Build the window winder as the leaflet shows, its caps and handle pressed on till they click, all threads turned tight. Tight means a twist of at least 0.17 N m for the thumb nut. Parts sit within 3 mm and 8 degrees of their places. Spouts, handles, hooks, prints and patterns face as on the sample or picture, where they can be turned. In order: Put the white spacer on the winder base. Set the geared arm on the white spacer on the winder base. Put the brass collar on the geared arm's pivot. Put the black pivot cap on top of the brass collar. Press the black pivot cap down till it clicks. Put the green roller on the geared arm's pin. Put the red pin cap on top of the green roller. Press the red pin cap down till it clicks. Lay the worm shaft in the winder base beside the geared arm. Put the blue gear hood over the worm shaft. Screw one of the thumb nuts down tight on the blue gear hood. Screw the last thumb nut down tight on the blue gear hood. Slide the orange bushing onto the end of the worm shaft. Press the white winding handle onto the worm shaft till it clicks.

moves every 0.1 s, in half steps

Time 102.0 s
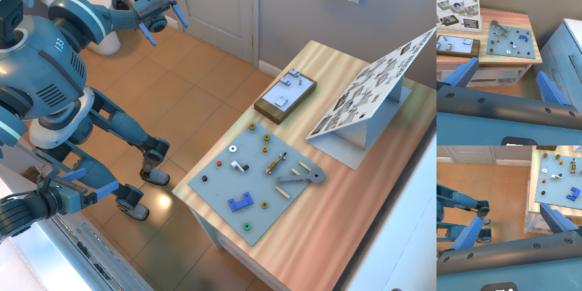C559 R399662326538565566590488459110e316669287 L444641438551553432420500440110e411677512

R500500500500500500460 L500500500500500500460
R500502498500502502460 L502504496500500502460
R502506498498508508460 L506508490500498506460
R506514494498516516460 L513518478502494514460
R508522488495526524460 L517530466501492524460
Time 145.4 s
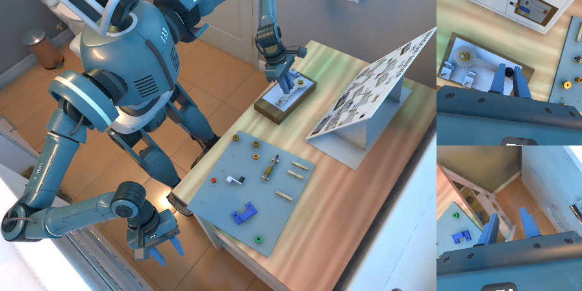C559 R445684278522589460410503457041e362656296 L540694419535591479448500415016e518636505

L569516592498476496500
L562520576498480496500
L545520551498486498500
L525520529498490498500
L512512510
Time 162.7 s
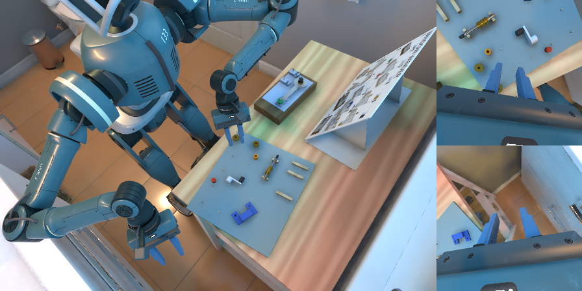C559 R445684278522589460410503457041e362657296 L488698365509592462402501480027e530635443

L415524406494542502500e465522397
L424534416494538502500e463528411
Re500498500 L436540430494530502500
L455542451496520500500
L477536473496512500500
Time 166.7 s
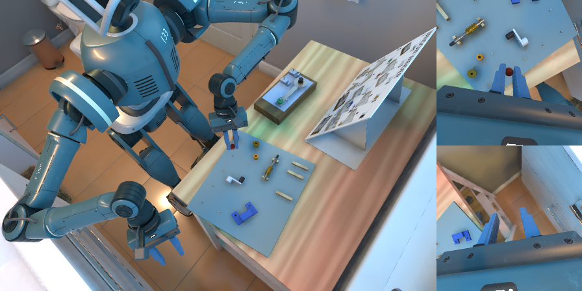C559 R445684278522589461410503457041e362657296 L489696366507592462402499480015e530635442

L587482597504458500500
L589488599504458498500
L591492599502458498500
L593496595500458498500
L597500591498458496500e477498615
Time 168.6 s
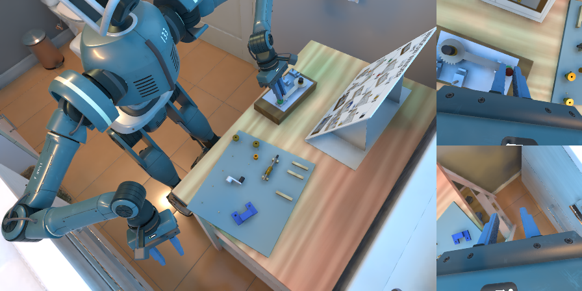C559 R445684278522589460410503457041e362656296 L532699415534590474440500420015e520637503

hold
hold
hold
L500502500498500498500
L502504500496500496500
L502506502496500494500
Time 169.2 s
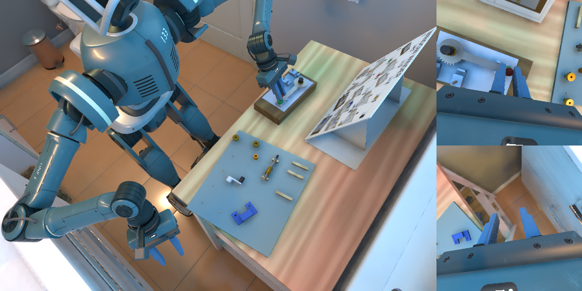C559 R445684278522589460410503457041e362656296 L532700414535589473439500420015e519637503

L500508502494498494500
L500508502
L502508500498500498500
L502510500
L500512500
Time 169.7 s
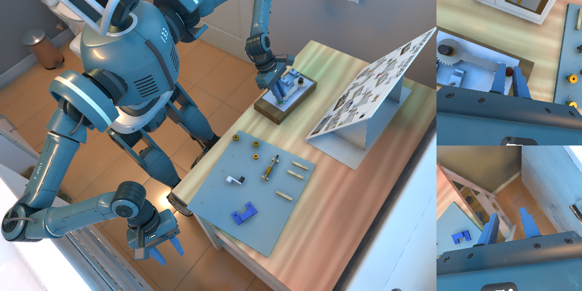C559 R445684278522589460410503457041e362656296 L533702415538588471440500420015e519639504

hold
L500504500
hold
hold
hold
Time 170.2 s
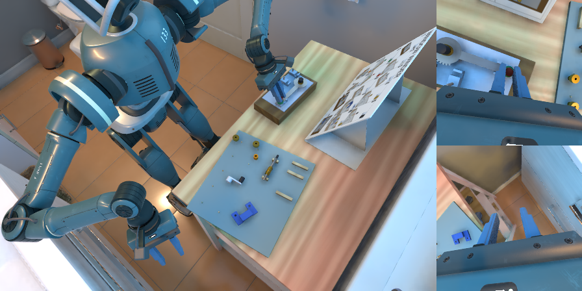C559 R445684278522589460410503457041e362656296 L533703415538588471440500420015e519639504

L500500500500500500510
L500500500500500500509
hold
hold
L500496500
L500490500502500504500
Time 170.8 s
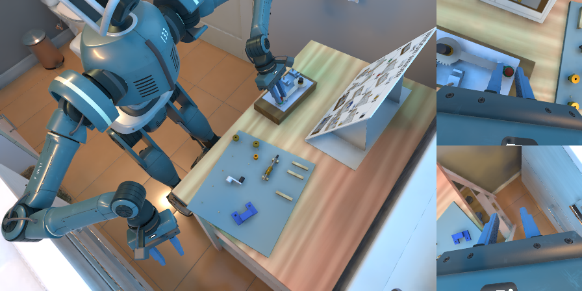C559 R445684278522589460410503457041e362656296 L533703415538588471440500420024e519639504

L498486500504500506500
L498486500506500506500
L500490500504500504489
L508494496502500502500
L510496494
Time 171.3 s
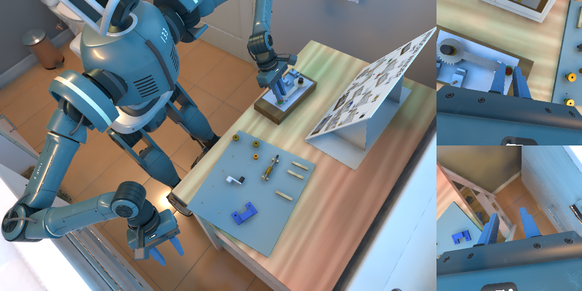C559 R445684278522589460410503457041e362656296 L533700415535590474440500420012e519638503

hold
hold
hold
L500500500500500500494
hold
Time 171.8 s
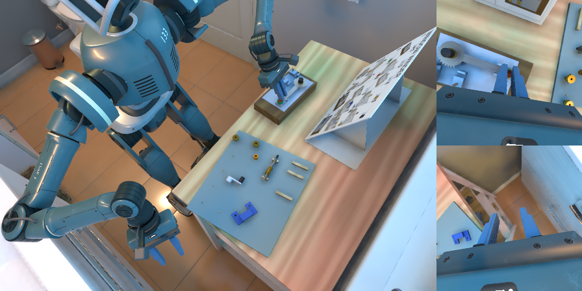C559 R445684278522589460410503457041e362656296 L534700414535590474440500420004e520638502

hold
hold
L500504500
L498510500
L498514500
L498516500
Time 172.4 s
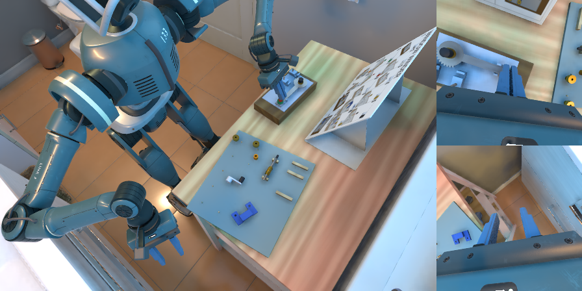C559 R445684278522589460410503457041e362656296 L534701414535590473440500420003e520638502

L500524500
L500528500
L500534502
L500540502e506502490
L500542502e504506490
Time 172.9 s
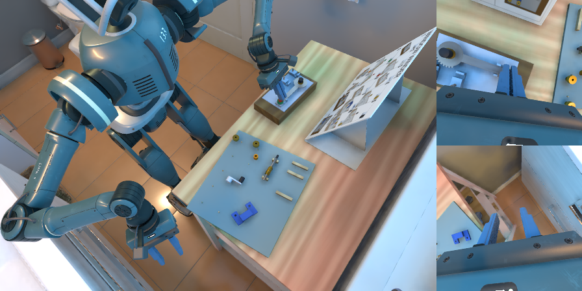C559 R445684278522589460410503457041e362657296 L534701414537589472440500420003e520638502

Le506506488
L500544502
hold
hold
L500530502
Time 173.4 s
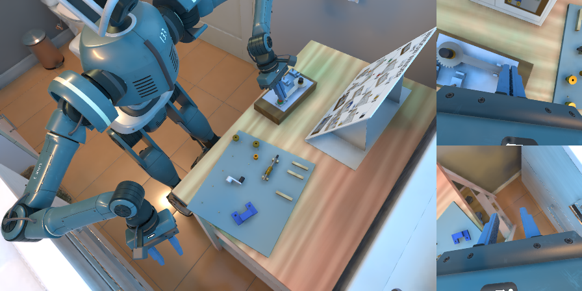C559 R445684278522589460410503457041e362657296 L534701414537589472440500420003e520637502

L500516502
L500496500504500506500
L500474496504502504500
L499460480512514498500
L493462464522526495516
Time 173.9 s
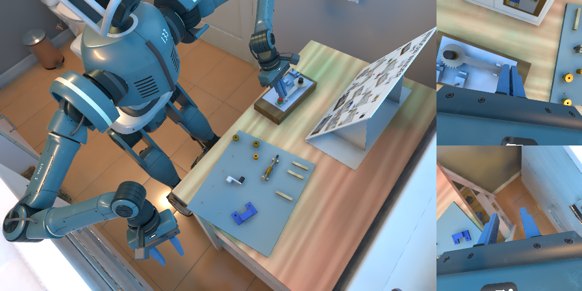C559 R445684278522589460410503457041e362657296 L533696413534591476437503423003e521636500

L492474444534540495500
L490484434542548495500
L488490424548558497500
L484496420552562501500
L484502416552564505500
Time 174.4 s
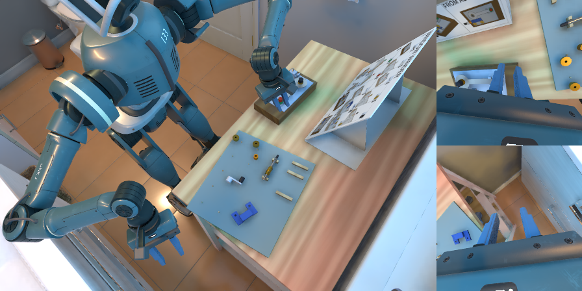C559 R445684278522589460410503457041e362657296 L530692395530595497411527464019e532629468

L484510416550566507500e496482354
L482516415550566511500
L482522417548564515500
L484532422543560519500
L488538430537552519500
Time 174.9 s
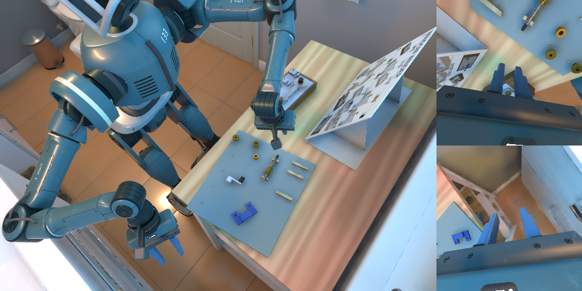C559 R445684278522589460410503457041e362657296 L526697373524594524406517530019e527629432

L490546444530542515500
L491548460522530513500
L497544478512518506500
L500534490504508502500
hold
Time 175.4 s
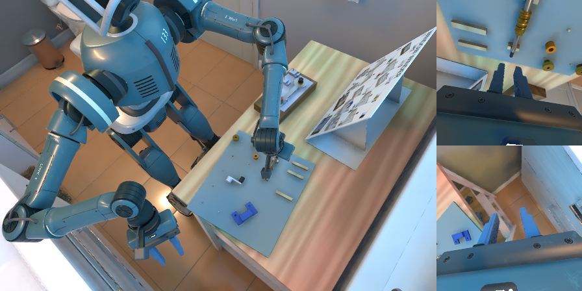C559 R445684278522589460410503457041e362657296 L524708364523591535415501553019e519637416

L500506498
L500500500500500500500
hold
L500502500
L500510500
L500518502
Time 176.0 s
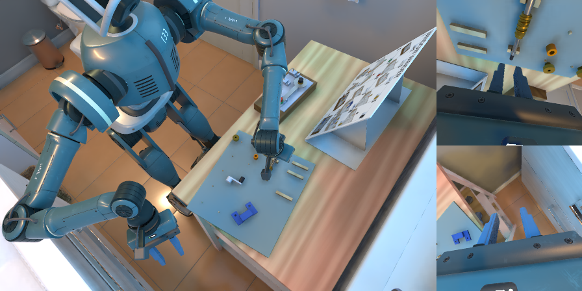C559 R445684278522589460410503457041e362657296 L524709364523591535415501553019e519638416

L500524502
L500528502
L500526500
L500522500
hold
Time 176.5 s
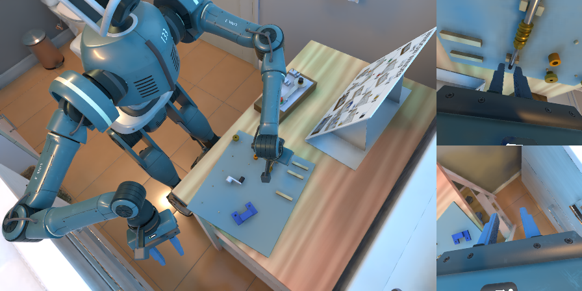C559 R445684278522589460410503457041e362657296 L524716364523591535415501553019e518641415

L500504500
hold
L500500500500500502481
hold
L500500500500500500500
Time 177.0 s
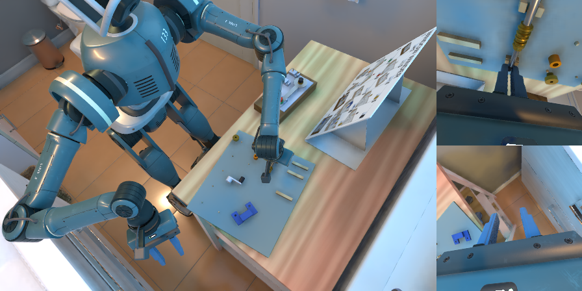C559 R445684278522589460410503457041e362657296 L524716364522591535415500553007e518642415

hold
hold
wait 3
L500486500
L500470502
L506448514500502500500
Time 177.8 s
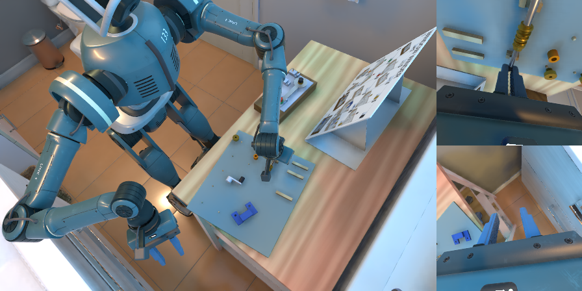C559 R445684278522589460410503457041e362657296 L524712364522591535415500553006e519640416

L513434536
L528432569500504500500
L537440597500506502500
L545454615500508502500
L547466621502508500500
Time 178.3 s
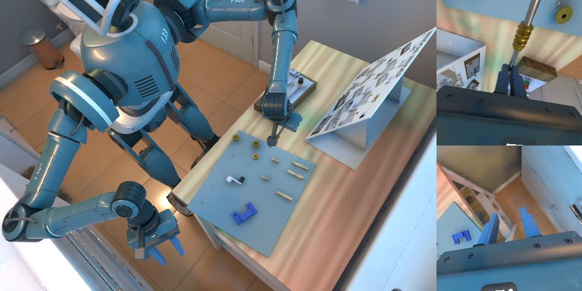C559 R445684278522589460410503457041e362657296 L532697386524591533419501558006e528629437

L546478623502508500500
L546484623502508500500
L546492625500508500500
L546496625500508500500e490492630
L546500625502508502500
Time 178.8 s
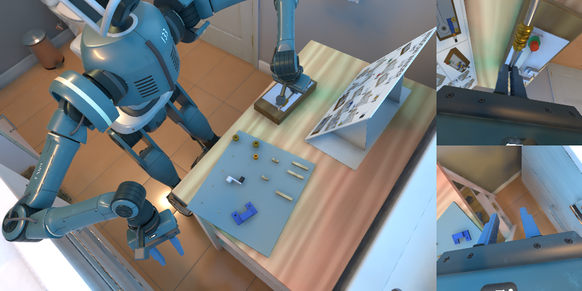C559 R445684278522589460410503457041e362657296 L543694416527591531423501563006e531625471

L546504623502508502500
L547514621500508500500
L545520619500508498500
L541528609500508500500
L533534591500506500500
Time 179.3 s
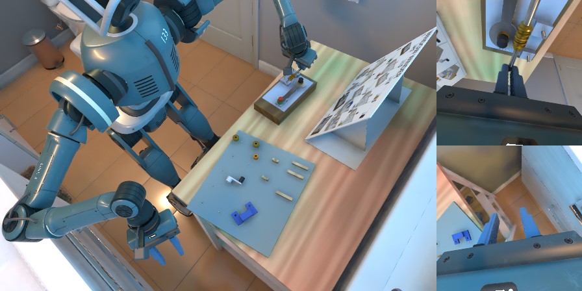C559 R445684278522589460410503457041e362657296 L556699450529591529428501569006e520631501

L522536559502504500500
L511532528
L504518510
hold
hold
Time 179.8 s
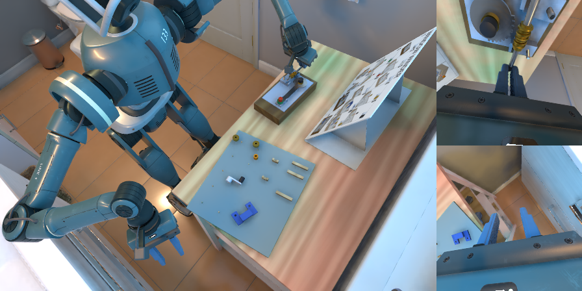C559 R445684278522589460410503457041e362657296 L558704456530591530429500570006e517634507

hold
L500500498
L500504498
L500510498498500498500
L500512500
L500512500
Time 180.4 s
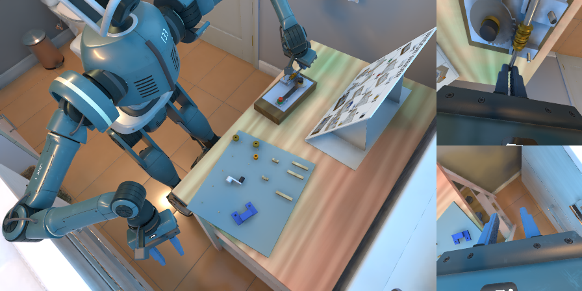C559 R445684278522589460410503457041e362657296 L558706455531591529429501570006e517634507

L500512500
L500512500
L500510500
hold
hold
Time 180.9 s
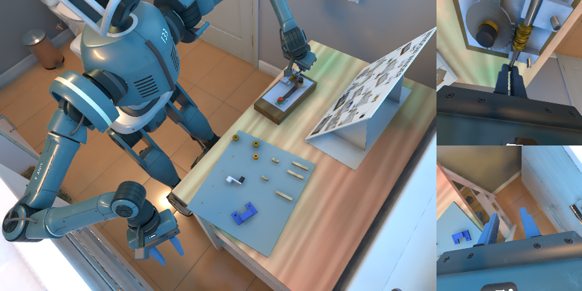C559 R445684278522589460410503457041e362657296 L559709455531591529429501570006e517634506

L500500500500500500510
L500500500500500500508
hold
L500490500
L498476500e496488504
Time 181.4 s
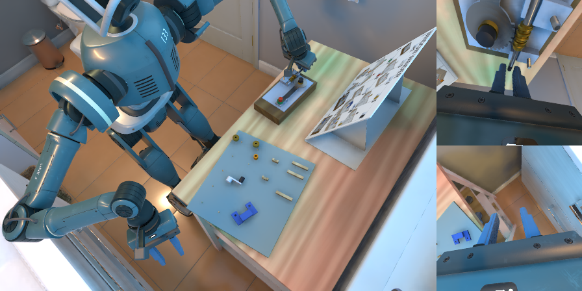C559 R445684278522589460410503457041e362657296 L559708455531591529429501570014e517634506

L494462488498498500500
L489454472494494498536
L476456441488486498500
L461462411480480495500
L451472389476474495500
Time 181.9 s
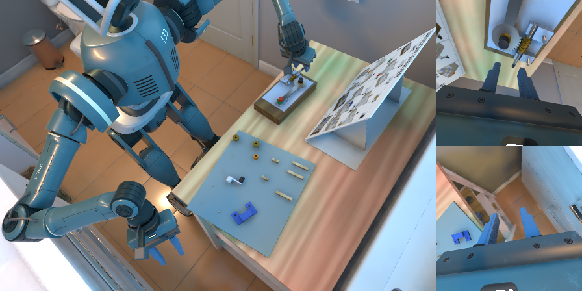C559 R445684278522589460410503457041e362657296 L553697444530592524423509563038e520630502

L445480380474472495500e538478425
L444486376474470497500e539480413
L444490376474470497500e535484409
L446494376472468499500e529492409
L446496376472468499500e523496407
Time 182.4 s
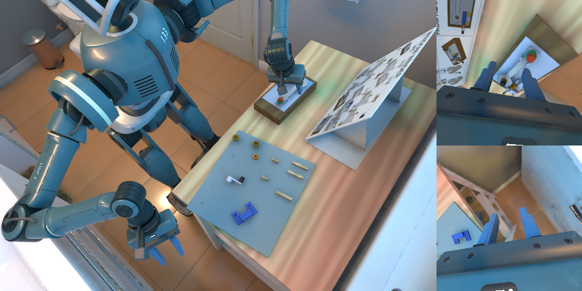C559 R445684278522589460410503457041e362656296 L539694412529595510410523537050e529626480

L444496376472470499500e517498402
L444498374474470501500e511500398
L446500374474470503500e505508398
L444502374472470503500e497510398
L444506376472470503500e491512402
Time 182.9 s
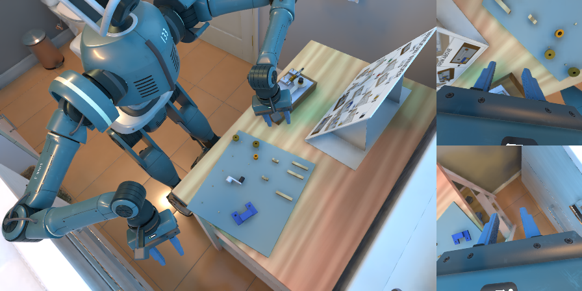C559 R445684278522589460410503457041e362657296 L524693379526596494404527505050e531627452

L444506376474470505500
L446508376474470505500
L446510376474470507500
L446512376474470507500
L444516376474470507500
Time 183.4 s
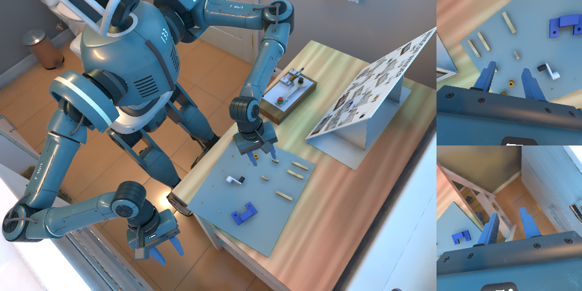C559 R445684278522589460410503457041e362657296 L509696346524595479405518473050e525633426

L446522376474470509500
L447526378474472511500
L453532393476474509500
L461538411480480507500
L476540441486486506500
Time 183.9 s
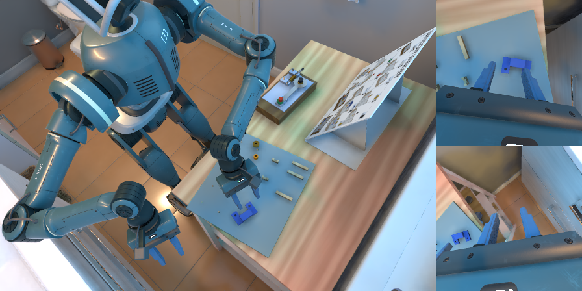C559 R445684278522589460410503457041e362657296 L496703317522591466414502449050e510643406

L489536468
L498524488496498500500
hold
hold
hold
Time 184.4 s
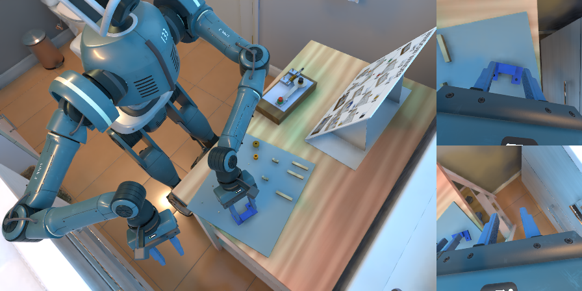C559 R445684278522589460410503457041e362657296 L494708313522590463416499446050e507647403

hold
hold
L502508500
L502518500502498500500
L502528500
L500530500
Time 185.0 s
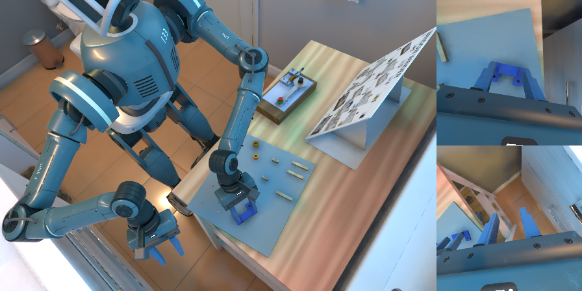C559 R445684278522589460410503457041e362657296 L495712313523591464416500446050e506648403

L500526500
L500520500
L500512500
hold
hold
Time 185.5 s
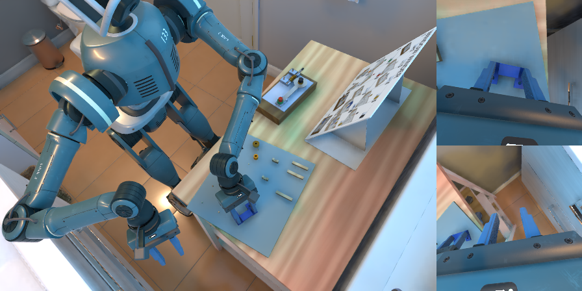C559 R445684278522589460410503457041e362657296 L494716313523591464416500446050e505651402

L502500500500500500460
L502500500500500500460
L502500500500500500460
L500500500500500500490
L500500500500500500490
L500500500500500500490
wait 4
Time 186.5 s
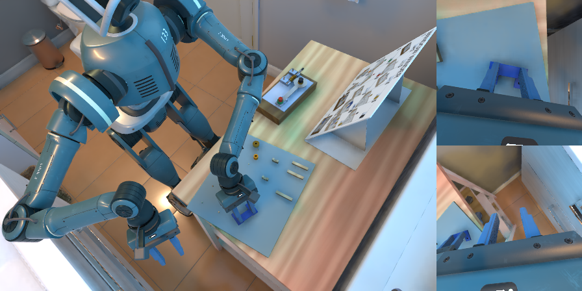C559 R445684278522589460410503457041e362657296 L495716313523591464416499446038e505651403

L500486500e504486502
L502470504e510476504
L509450522
L519438547500498500500
L532436577500496500500
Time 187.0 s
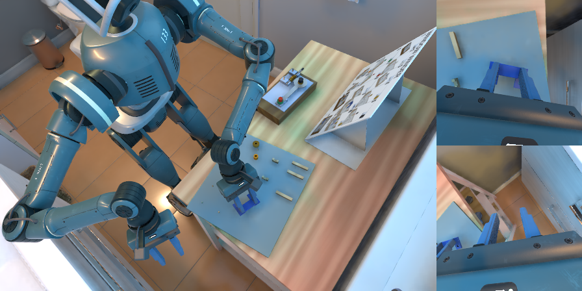C559 R445684278522589460410503457041e362657296 L497705319523590464416499445038e511644407

L539446599502494500500
L547460613502494500500
L549470619502494502500
L549476621502494502500
L549480621502494500500e543476615
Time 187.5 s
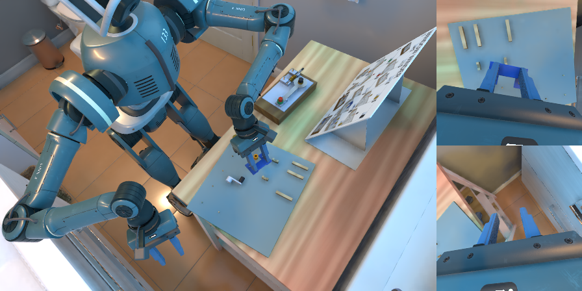C559 R445684278522589461410503457041e362657296 L509696349525590465419500441038e527637432

L547484621502494500500
L549488621500494500500
L549492621502494500500
L549492621502494500500
L549494621502494502500
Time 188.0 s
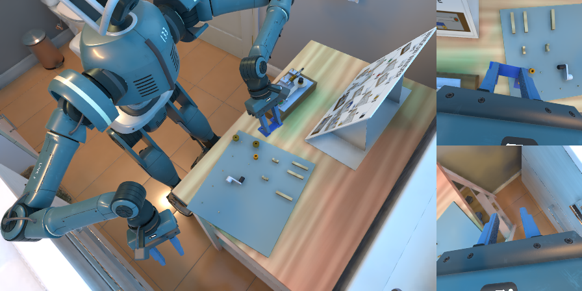C559 R445684278522589461410503457041e362656296 L522693381527590467422500437038e532634466

L551496622500494502500e472498641
L553498622500494500500e458498637
L553500620500494500500e446506633
L555502618500494500500e434510624
L555506618502494500500
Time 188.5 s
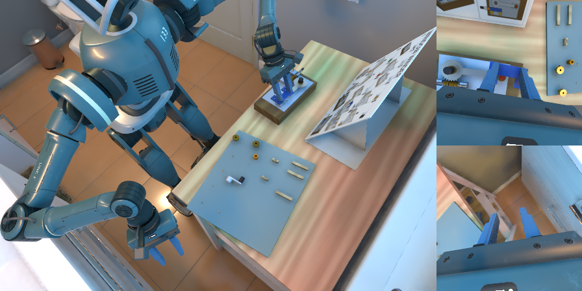C559 R445684278522589460410503457041e362656296 L536693412528590468426499433038e520635502

L549508619502494500500
L541510619500494498500
L537514611500494498500e414514578
L533518593500494500500e428512554
L526520563e455506531
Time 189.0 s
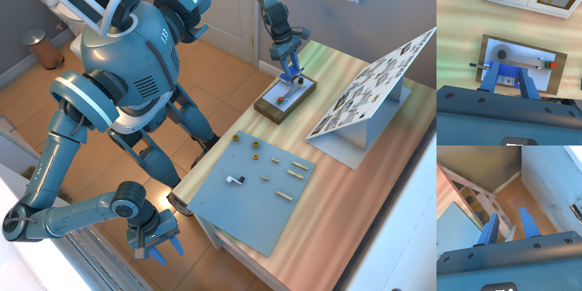C559 R445684278522589460410503457041e362657296 L546696440530590470429500429038e499638524

L515520534e476500515
L506514516e492500506
Le498500502
L500500500
hold
hold
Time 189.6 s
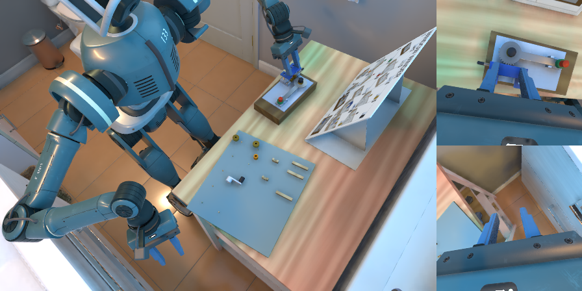C559 R445684278522589460410503457041e362657296 L547699443530590470429500429038e496638526

L500504498
L500508498
L500512498
L500512500
L500512500
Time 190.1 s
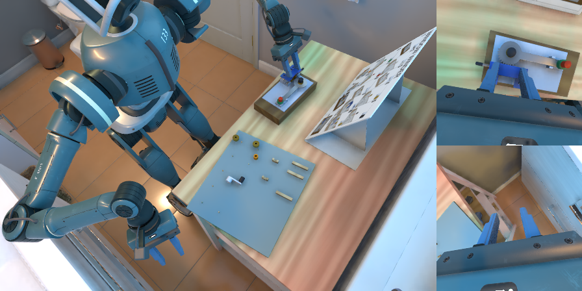C559 R445684278522589460410503457041e362657296 L547700443530590470429500429038e497638525

L500512500
L500512500
L500512500
L500512500
L500510500
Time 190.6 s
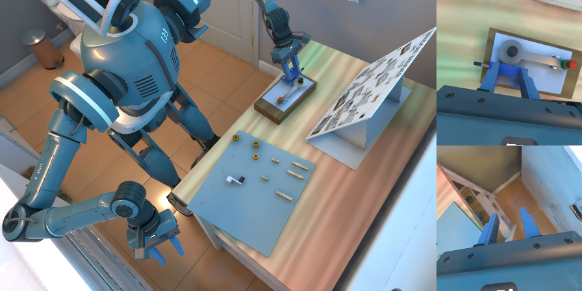C559 R445684278522589460410503457041e362657296 L547704443530590470429500429038e497638525

hold
hold
L500502500500500500510
L500502500500500500508
hold
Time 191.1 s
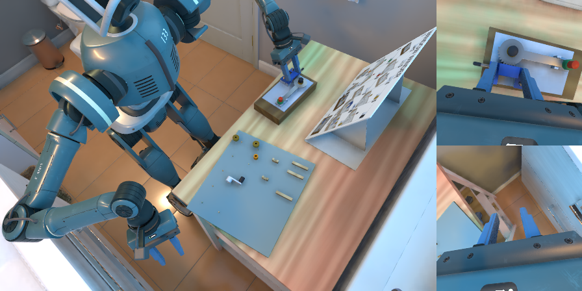C559 R445684278522589460410503457041e362657296 L547705443531590470429500429046e497638525

hold
L500498500
L500490500
L498476500
L488466488500498502500
L477460473502494504490
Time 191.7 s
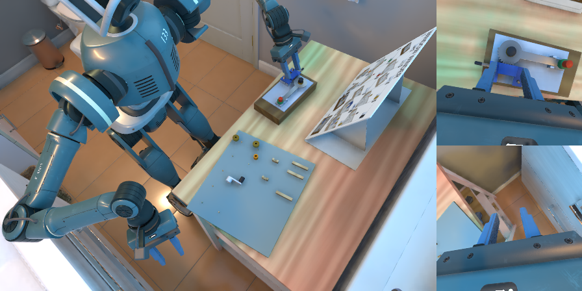C559 R445684278522589460410503457041e362657296 L546700442530591470430500429046e497638525

L467466451506492508500
L462476433508488512500
L452486413508486516500e586488424
Re498492500 L443490402507484518500e593482403
L431494402510484516500e589482387
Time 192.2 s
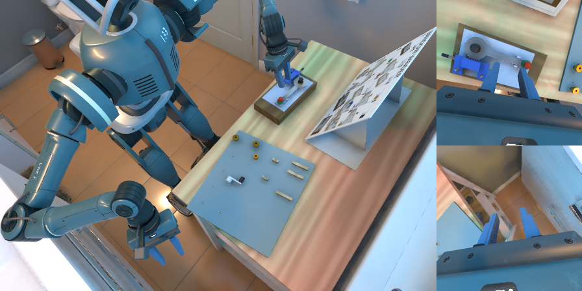C559 R445684278522589460410503457041e362656296 L535694423522595478438496422036e514636510

Re502508500 L423500408510484514500e575486382
L410506415510486514500e564488378
L404508423510484516500e552492377
L400510435510484514500e538496377
L402514445510486514500e525502385
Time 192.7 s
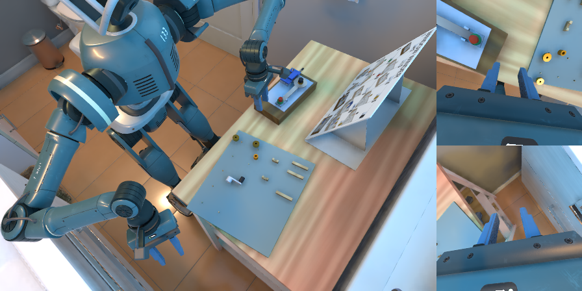C559 R445684278522589460410503457041e362656296 L511696402512599489450496413036e530633478

L408522443510486512500e517512384
L420526434510484512500e508516378
Re498494500 L432536436508486512500e499522390
L444544444506490510500
L463542463504494506500
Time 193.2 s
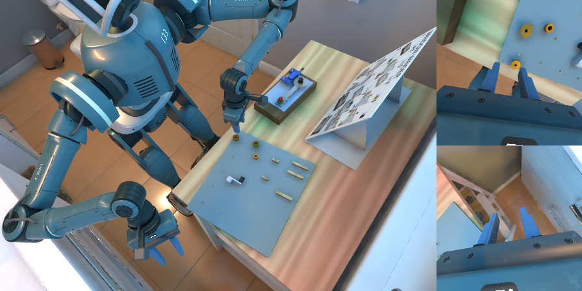C559 R445684278522589460410503457041e362657296 L491704386502600498461499408036e532637449

L481536481
L494520494500498502500
hold
hold
hold
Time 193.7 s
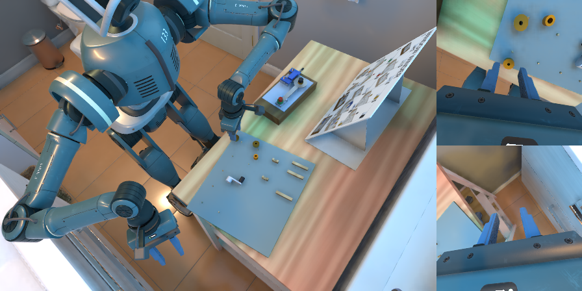C559 R445684278522589460410503457041e362657296 L489709384500600499463499407036e531641445

L500508502
L500518502500502498500
L500526502
L500528500
L500526500
